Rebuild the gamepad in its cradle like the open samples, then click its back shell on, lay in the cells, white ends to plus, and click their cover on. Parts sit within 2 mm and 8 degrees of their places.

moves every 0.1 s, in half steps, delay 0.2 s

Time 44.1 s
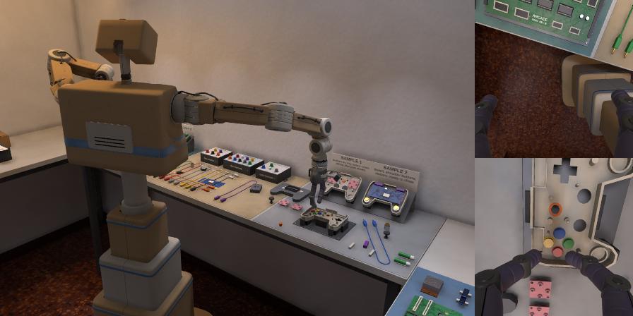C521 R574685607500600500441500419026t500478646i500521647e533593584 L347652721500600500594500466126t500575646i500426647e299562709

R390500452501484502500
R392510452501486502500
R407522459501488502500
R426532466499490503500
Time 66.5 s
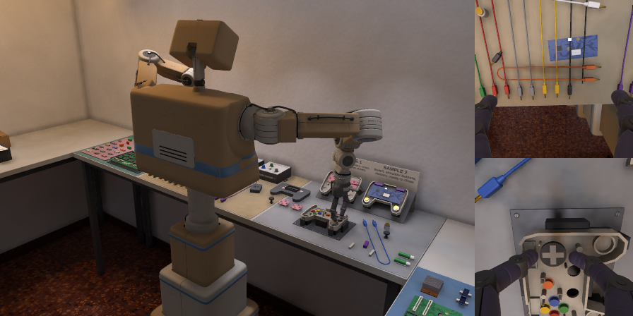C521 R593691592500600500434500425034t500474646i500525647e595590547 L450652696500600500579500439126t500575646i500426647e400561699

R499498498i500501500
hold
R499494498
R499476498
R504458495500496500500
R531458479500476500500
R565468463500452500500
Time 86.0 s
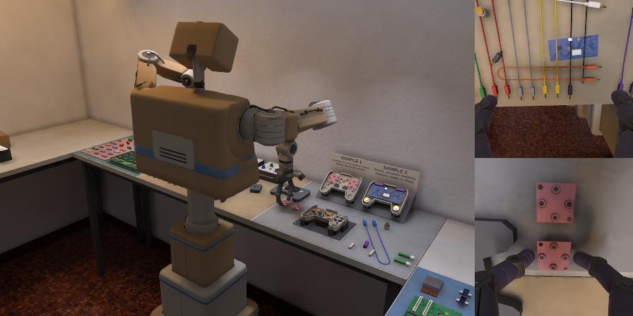C521 R547697636500600499437500422042t500471646i500529646e572596600 L450652696500600500579500439126t500575646i500426647e400562698

Rt500501499
hold
Ri500498499
hold
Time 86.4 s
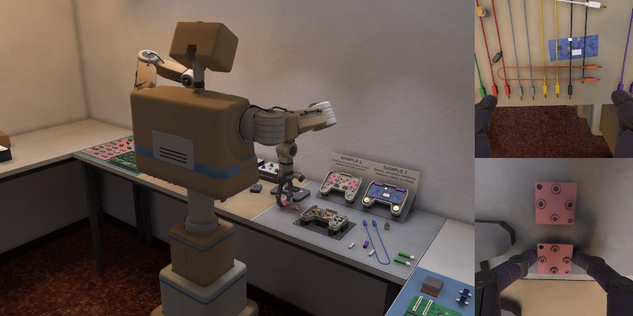C521 R547698636500600500437500422038t500473646i500528647e572596600 L450652696500600500579500439126t500575646i500426647e400562698

hold
hold
Rt500501500
R502498496
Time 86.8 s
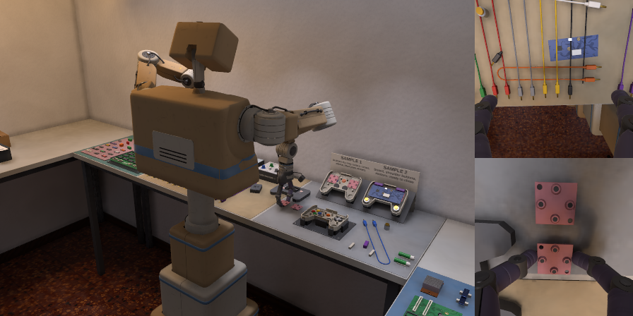C521 R547698636500600500437500422038t500473646i500528646e572596600 L450652696500600500579500439126t500575646i500426647e400562698

hold
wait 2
R499482496
R501464494
R513450484
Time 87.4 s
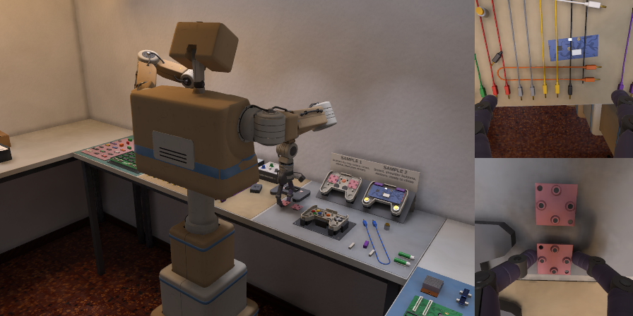C521 R548698636500600500437500422038t500473646i500528646e572596600 L450652696500600500579500439126t500575646i500426647e400562698

R528444466
R553450442
R569464424
R580482414
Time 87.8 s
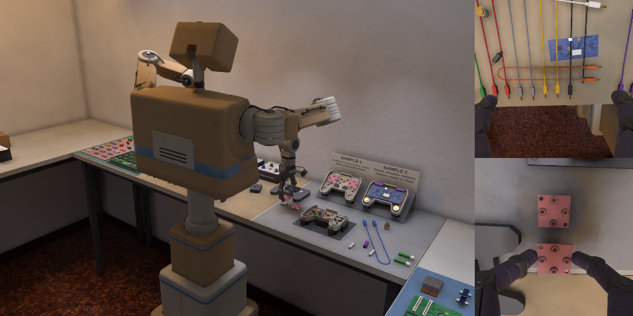C521 R550690633500600500437500422038t500473646i500528646e576590596 L450652696500600500579500439126t500575646i500426647e400562698

R581492413e552484409
R571500420
R562502431
R547506449
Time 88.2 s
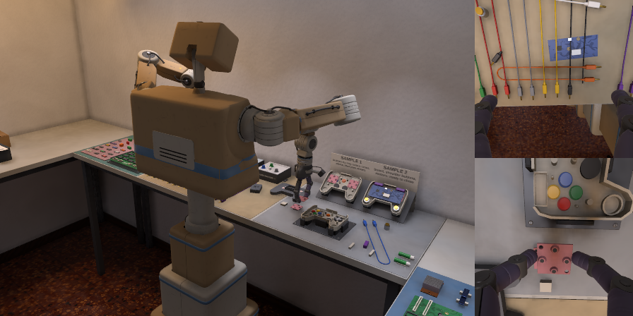C521 R565685617500600500437500422038t500473646i500528646e588586578 L450652696500600500579500439126t500575646i500426647e400562698

R535508462
R515504480
R504500492
hold
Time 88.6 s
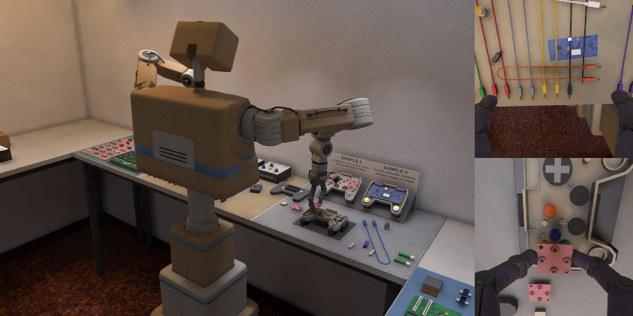C521 R576687606500600500437500422038t500473646i500528646e593586565 L450652696500600500579500439126t500575646i500426647e400561698

hold
hold
hold
hold
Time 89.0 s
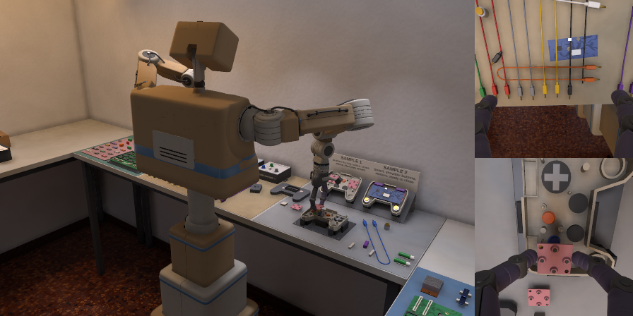C521 R577687605500600500437500422038t500473646i500528646e593586564 L450652696500600500579500439126t500575646i500426647e400561698

hold
R497498499
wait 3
R499504498
R497512499
